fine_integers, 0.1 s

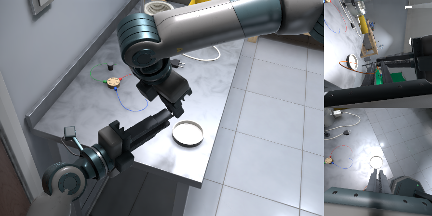R 629 -64 167, 12 -41 -91, -96 -28 0, 10. L 622 -31 156, 27 -96 0, -10 -3 99, 20. Camera 173 229 717, 61 -34 -71, -44 -90 6
62935,-6420,16722,22636,-17062,5041,960,62157,-3098,15639,15712,1372,2988,2000

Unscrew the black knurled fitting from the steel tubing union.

62927,-6396,16729,22634,-17061,5044,0,61982,-3140,15433,15822,304,4046,2000
